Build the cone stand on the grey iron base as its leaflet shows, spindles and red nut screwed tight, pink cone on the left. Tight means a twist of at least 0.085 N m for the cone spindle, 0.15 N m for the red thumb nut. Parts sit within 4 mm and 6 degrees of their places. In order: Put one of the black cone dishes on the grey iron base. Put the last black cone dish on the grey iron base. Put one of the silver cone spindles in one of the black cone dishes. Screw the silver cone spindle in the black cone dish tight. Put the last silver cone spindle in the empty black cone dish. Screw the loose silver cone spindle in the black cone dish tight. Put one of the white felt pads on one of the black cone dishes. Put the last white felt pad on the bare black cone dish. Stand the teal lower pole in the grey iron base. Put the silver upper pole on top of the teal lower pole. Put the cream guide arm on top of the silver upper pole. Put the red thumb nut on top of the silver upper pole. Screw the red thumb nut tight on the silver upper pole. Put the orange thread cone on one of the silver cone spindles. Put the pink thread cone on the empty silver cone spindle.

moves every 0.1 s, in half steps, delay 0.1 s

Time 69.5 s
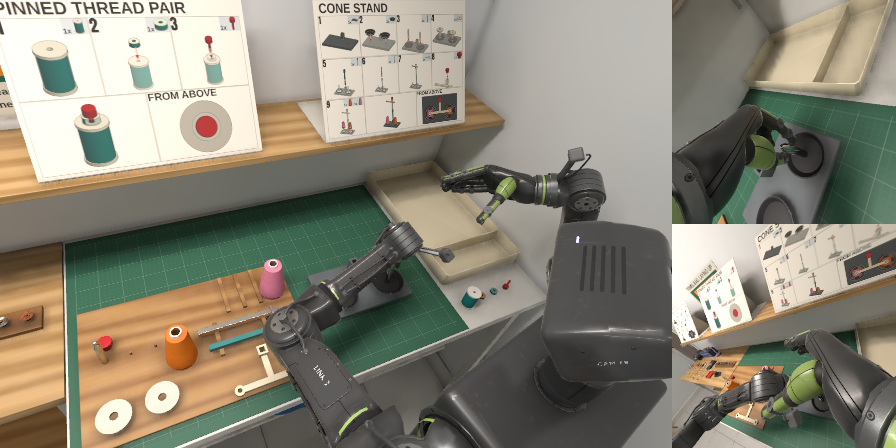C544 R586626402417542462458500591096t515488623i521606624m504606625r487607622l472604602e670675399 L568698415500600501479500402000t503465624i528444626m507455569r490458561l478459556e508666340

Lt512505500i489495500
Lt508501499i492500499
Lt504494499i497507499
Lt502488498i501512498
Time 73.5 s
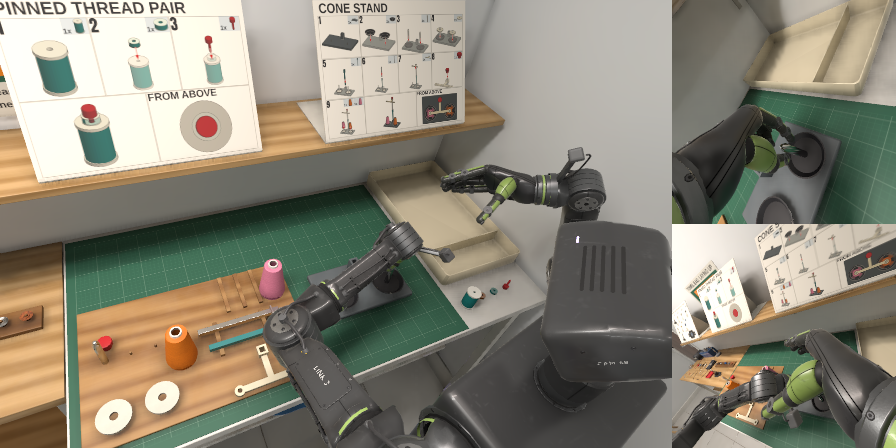C544 R586626402417542462458500591096t515488623i521606624m504606625r487607622l472604602e670675399 L568698415500600501479500402005t506468625i524441626m507455569r490458561l478459556e508666340

L499498497t508500499i494501499
Lt504492499i498508499
Lt502487498i501513498
Lt498487497i502514497
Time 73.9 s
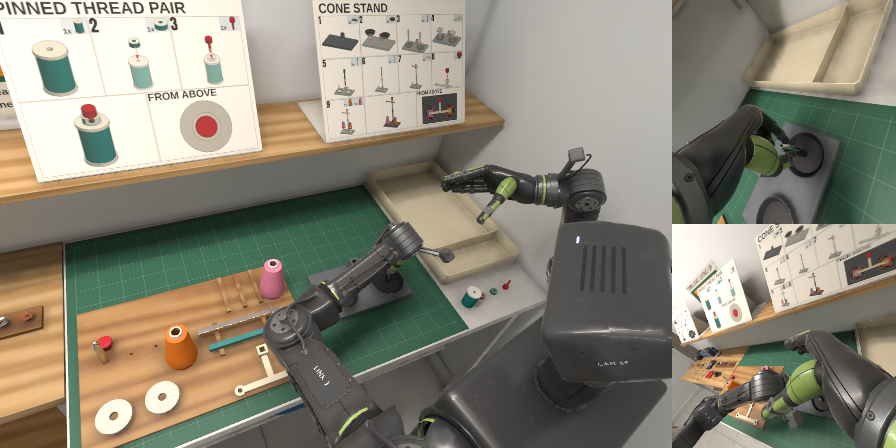C544 R586626402417542462458500591096t515488623i521606624m504606625r487607622l472604602e670675399 L568698415500600501479501402004t516467624i516442625m507455569r490458561l478459556e508666340

hold
Lt498488497
Li503513496
Lt498487497
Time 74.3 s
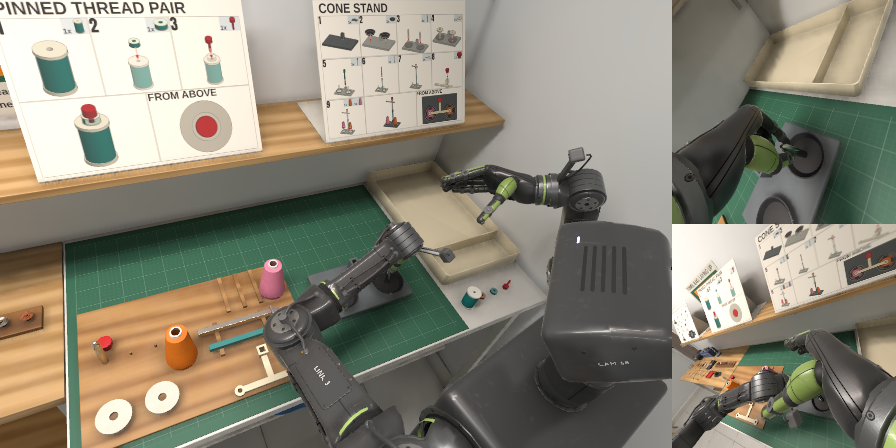C544 R587626402417542462458500591096t515488623i521606624m504606625r487607622l472604602e670675399 L568698415500600501479501402002t514466625i516443626m507455569r490458561l478459556e508666340

Lt498486496i503513495
Lt499486497i503514495
Lt499485497
hold
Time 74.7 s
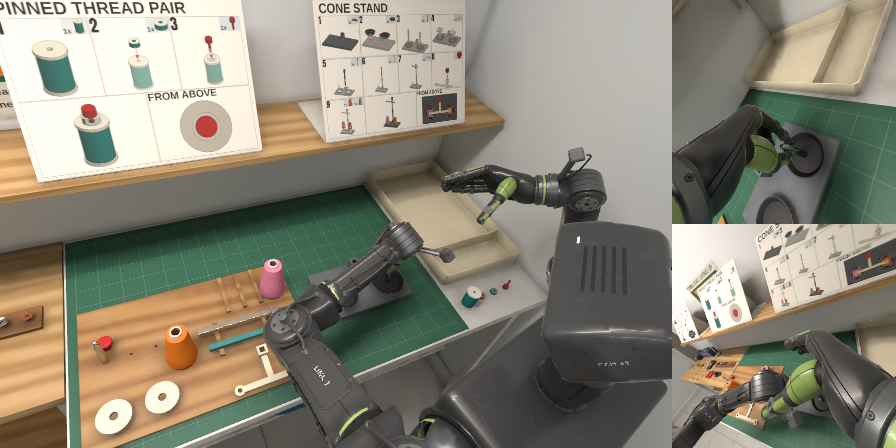C544 R587626402417542462458500591096t515488623i521606624m504606625r487607622l472604602e670675399 L568698415500600501479501402000t510465625i522445626m507455569r490458561l478459556e508666340

Lt497497500i502502500
Lt496500500i503500500
Lt495501500i505498500
Lt497502500i502497500
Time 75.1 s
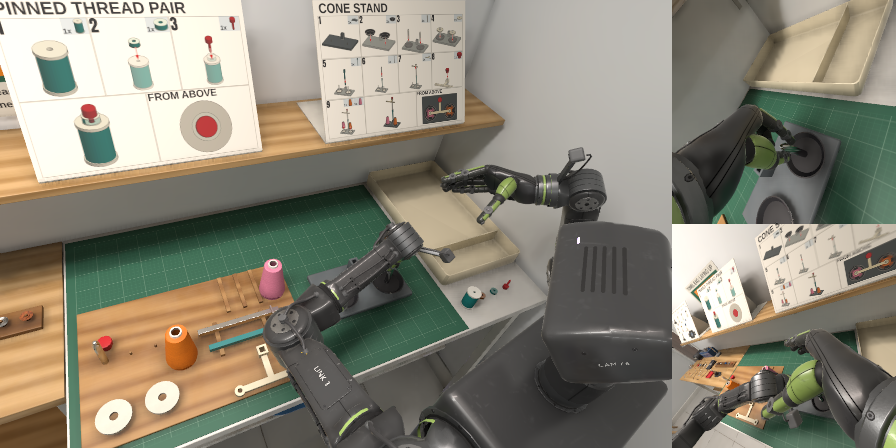C544 R587626402417542462458500591096t515488623i521606624m504606625r487607622l472604602e670675399 L568698415500600501479500402000t505464625i526446626m507455569r490458561l478459556e508666340

Lt503505500i498495500
Lt509506500i492494500
Lt512506500i489495500
Lt509502499i491498500
